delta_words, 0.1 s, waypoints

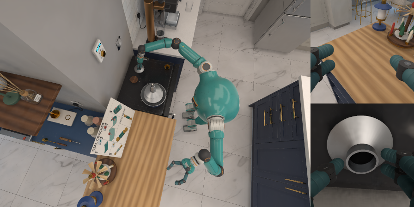R -199 1213 819, -24 97 -8, 5 -7 -100, 48, tips 0 -33 145, 12 32 146, -12 33 147. L 85 976 -140, -80 32 -51, -54 1 84, 74, tips 0 46 146, 12 -45 146, -12 -45 147. Base. Camera 2135, -3 95 33, 100 3 0

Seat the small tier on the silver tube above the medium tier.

R down 3 tipaway 0 close 11t500505500i500494500m500494500 L left 1 open 1t500500500i500499500m500500500 B501501500
